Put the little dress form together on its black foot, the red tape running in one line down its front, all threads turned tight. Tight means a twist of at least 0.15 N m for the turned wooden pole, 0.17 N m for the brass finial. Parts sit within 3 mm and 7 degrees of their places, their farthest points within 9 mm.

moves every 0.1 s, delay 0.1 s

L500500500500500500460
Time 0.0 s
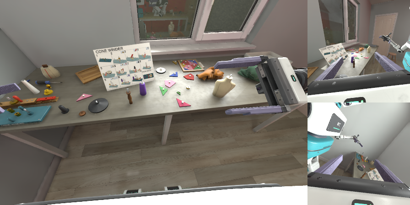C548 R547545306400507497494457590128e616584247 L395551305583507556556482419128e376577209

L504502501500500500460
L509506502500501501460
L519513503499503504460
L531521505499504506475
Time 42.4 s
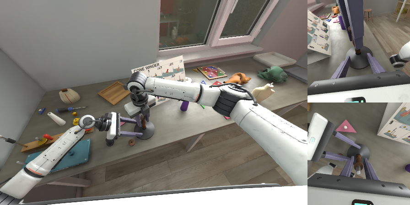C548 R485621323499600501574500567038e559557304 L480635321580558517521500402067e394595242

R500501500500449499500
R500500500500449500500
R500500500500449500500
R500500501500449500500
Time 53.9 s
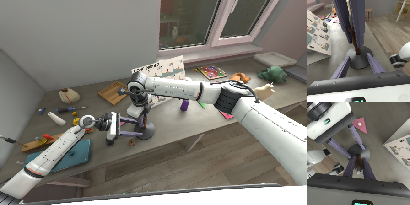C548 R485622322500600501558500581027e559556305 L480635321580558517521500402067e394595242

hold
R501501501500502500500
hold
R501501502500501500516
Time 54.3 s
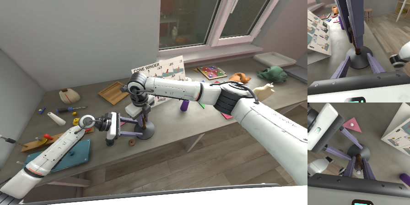C548 R485622322500600501566500575027e559556305 L480635321580558517521500402067e394595242

hold
hold
hold
hold
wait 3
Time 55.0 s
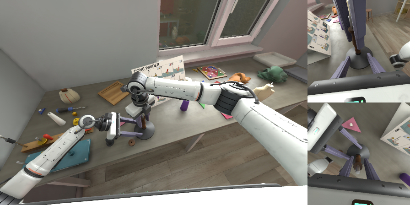C548 R486622323500600501567500574043e559556305 L480635321580558517521500402067e394595242

hold
R503498497 L498501498
R508495493 L494494498499499501489
R517492491501502500500 L485482502499496501500
R527489491502503500521 L474473507499493501500
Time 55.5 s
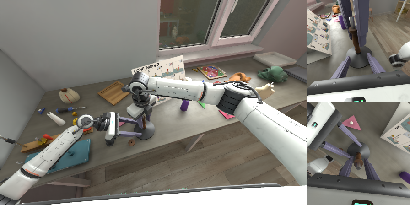C548 R488620320499600501567499574043e561555304 L478633320579559518523499403067e393594241

R538488499504506500500 L463475514499488501500e483487490
R546489508505509500500 L457482520499484501500
R548491516506510500500 L455487524499482501500
R548492522507511500500 L454490525498481501500
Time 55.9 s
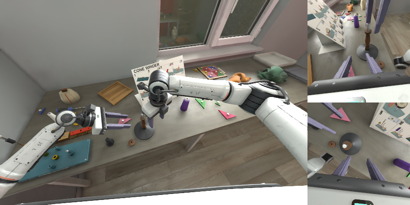C548 R506615321499600509575495566064e577554303 L461624328573560532542498409056e385588237

R548492525507512500500 L453491525498481501500
R548493525507512500500 L453491525499481501500
R548493524508511500500 L453491525499481501500
R547493524508511500500 L453492524498481501500
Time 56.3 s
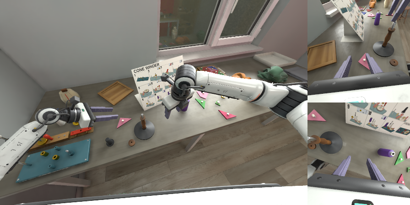C548 R527612332501598520585489551064e596551296 L441619339560562550566497425056e379583233

R547493525508512499500 L453491524498481501500
R548493525508512499500 L452491524499481501500
R548492524508512500500 L452491523499481501500e498496503
R548492524508511500500 L452491523498481501500e499498507
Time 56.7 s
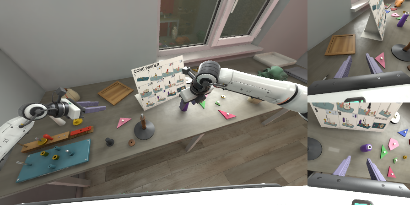C548 R549608343506595531593483533064e609548288 L419615350543564564585496447056e376579233

R548492525508511500500 L452492523498481501500e499497510
R548493524508512500500 L451491523499481502500e500497512
R549492524508512500500 L452491522498481502500
R549492524508512500500 L452491522498481501500
